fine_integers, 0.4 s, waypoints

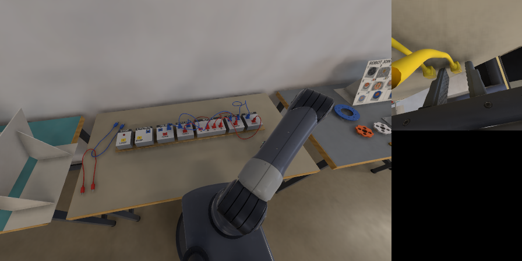R 257 -277 18, -55 57 -61, -72 -69 0, 28. Base. Head -10 54. Camera 13 139 770, 58 -10 -81, -18 -98 0
25712,-27718,1773,-23470,9990,11532,2784,0,0,0,-1760,9430

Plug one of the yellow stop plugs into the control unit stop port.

25756,-27717,1686,-23475,9992,11526,0,-18,-13,-3,-1743,9434
